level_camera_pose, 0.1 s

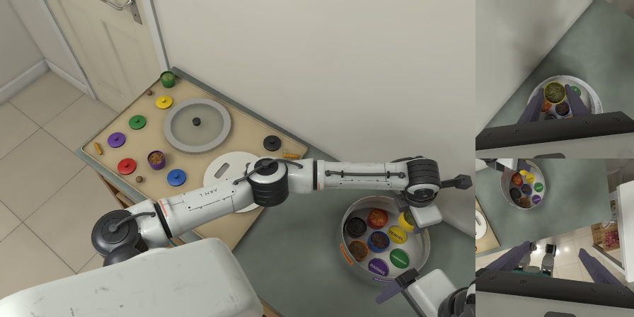R 261 653 63, 0 100 0, 46 0 -89, 128. L 421 877 359, 31 95 6, 18 0 -98, 53. Base. Camera 1808, -2 85 53, 100 3 0
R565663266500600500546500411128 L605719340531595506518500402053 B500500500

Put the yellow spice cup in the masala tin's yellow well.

L605724340531595506518500402043
